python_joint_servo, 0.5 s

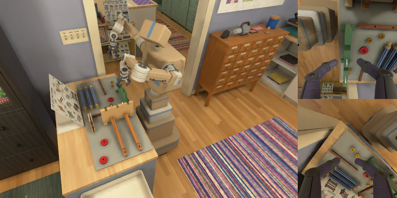R joints 148 59 -116 136 -84 26 33, 309 -349 240, 17 0 -99, -64 76 -10, 34, tips 0 -25 146, 0 25 146. L joints 118 11 -95 111 -65 18 21, 327 21 203, 2 -27 -96, 100 9 -1, 44, tips 0 30 146, 0 -30 146. Torso joints 435. Base. Camera 623 1109 1116, -32 -65 -69, -91 41 3
right.servo_j([2.579, 1.033, -2.025, 2.373, -1.465, 0.446, 0.572])
right.gripper.move(0.034)
right.move_thumb(0.000, -0.025, 0.146)
right.move_index(0.000, 0.025, 0.146)
left.servo_j([2.055, 0.198, -1.661, 1.932, -1.128, 0.321, 0.373])
left.gripper.move(0.044)
left.move_thumb(0.000, 0.030, 0.146)
left.move_index(0.000, -0.030, 0.146)
torso.move(0.435)
base.move(0.000, 0.000, 0.000)

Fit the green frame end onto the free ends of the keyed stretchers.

right.servo_j([2.579, 1.031, -2.024, 2.373, -1.464, 0.448, 0.574])
right.move_thumb(0.000, -0.026, 0.145)
left.servo_j([2.024, 0.109, -1.661, 1.830, -1.086, 0.314, 0.276])
left.move_thumb(0.000, 0.031, 0.146)
